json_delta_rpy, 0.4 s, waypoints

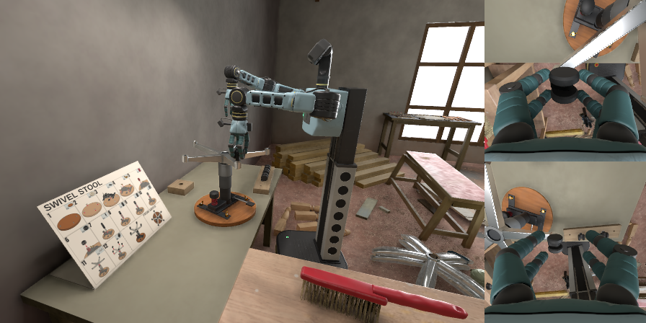R 535 4 471, 0 0 -100, -22 -98 0, 58, tips 19 -37 131, 19 37 131, -19 37 131, -19 -36 131. L 457 434 379, 0 -1 -100, -23 -97 1, 38, tips 19 26 130, 19 -29 131, -19 -28 131, -19 26 130. Base. Camera 384 1358 670, 6 -94 -34, -100 -7 2

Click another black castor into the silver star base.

{"right": {"position": {"x": 0.1, "y": -0.1, "z": -0.4}, "grip": 0.51, "thumb": {"thumb_x": 0.0, "thumb_y": 0.1, "thumb_z": 0.0}, "index": {"index_x": 0.0, "index_y": -0.4, "index_z": 0.0}, "middle": {"middle_x": 0.0, "middle_y": 0.9, "middle_z": 0.0}, "ring": {"ring_x": 0.0, "ring_y": -0.4, "ring_z": 0.0}}, "left": {"position": {"x": 0.4, "y": -1.1, "z": -0.1}, "rotation": {"roll": -0.8, "pitch": -0.2, "yaw": 0.0}, "grip": 0.52, "thumb": {"thumb_x": 0.0, "thumb_y": 10.7, "thumb_z": 1.1}, "index": {"index_x": 0.0, "index_y": -10.2, "index_z": 0.1}, "middle": {"middle_x": 0.0, "middle_y": -10.3, "middle_z": 0.0}, "ring": {"ring_x": 0.0, "ring_y": 11.7, "ring_z": 0.1}}, "base": {"forward": 0.0, "left": -0.1, "turn_left": 0.0}}
